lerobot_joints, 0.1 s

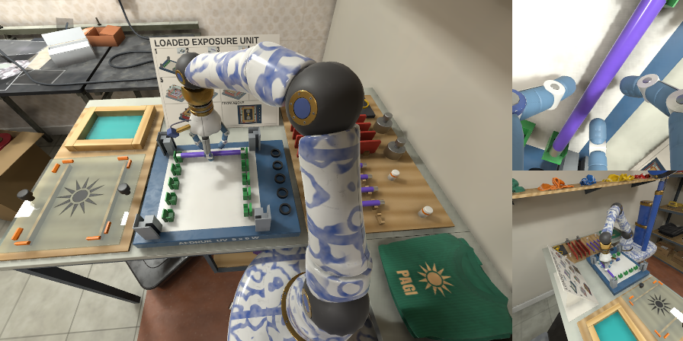R joints -5 30 35 86 -17 69 43, 490 243 70, 0 1 -100, 100 -1 0, 47, tips 0 -31 147, 27 16 147, -27 16 146. Torso joints 365. Base. Head -5 53. Camera 14 145 581, 60 -5 -80, -9 -100 0
{"j1.pos": -5.0, "j2.pos": 29.6, "j3.pos": 34.7, "j4.pos": 86.4, "j5.pos": -17.1, "j6.pos": 69.4, "j7.pos": 43.0, "grip.pos": 33, "thumb_x.pos": 0.0, "thumb_y.pos": -31.4, "thumb_z.pos": 146.9, "index_x.pos": 27.4, "index_y.pos": 16.1, "index_z.pos": 146.8, "middle_x.pos": -27.1, "middle_y.pos": 15.7, "middle_z.pos": 146.5, "t1.pos": 364.6, "forward.pos": 0.0, "left.pos": 0.0, "turn_left.pos": 0.0, "pan.pos": -4.9, "tilt.pos": 53.1}

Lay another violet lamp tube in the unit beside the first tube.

{"j1.pos": -1.6, "j2.pos": 25.0, "j3.pos": 35.3, "j4.pos": 88.5, "j5.pos": -14.7, "j6.pos": 71.1, "j7.pos": 40.0, "grip.pos": 33, "thumb_x.pos": 0.0, "thumb_y.pos": -30.8, "thumb_z.pos": 146.7, "index_x.pos": 27.2, "index_y.pos": 16.0, "index_z.pos": 146.9, "middle_x.pos": -26.9, "middle_y.pos": 15.7, "middle_z.pos": 146.5, "t1.pos": 364.6, "forward.pos": -0.1, "left.pos": 0.1, "turn_left.pos": 0.0, "pan.pos": -5.1, "tilt.pos": 53.0}
